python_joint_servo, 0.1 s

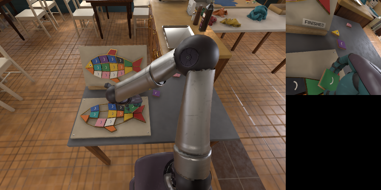R joints -3 37 47 112 111 -67 -45, 437 190 66, -5 5 -100, 68 -73 -7, 45, tips 15 16 125, 23 75 126, 6 76 125, -10 41 57, -21 40 52. Torso joints 625. Base. Head -3 52. Camera 17 151 704, 62 -3 -79, -5 -100 0
arm.servo_j([-0.050, 0.646, 0.816, 1.956, 1.942, -1.172, -0.782])
arm.gripper.move(0.045)
arm.move_thumb(0.015, 0.016, 0.125)
arm.move_index(0.023, 0.075, 0.126)
arm.move_middle(0.006, 0.076, 0.125)
arm.move_ring(-0.010, 0.041, 0.057)
arm.move_little(-0.021, 0.040, 0.052)
torso.move(0.625)
base.move(0.000, 0.000, 0.000)
head.move(-0.049, 0.903)

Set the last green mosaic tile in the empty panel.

arm.servo_j([-0.136, 0.704, 0.877, 1.898, 1.851, -1.117, -0.973])
arm.gripper.move(0.030)
arm.move_thumb(0.016, 0.029, 0.123)
arm.move_index(0.023, 0.067, 0.125)
arm.move_middle(0.006, 0.069, 0.124)
arm.move_ring(-0.011, 0.042, 0.056)
arm.move_little(-0.021, 0.041, 0.052)
head.move(-0.052, 0.902)
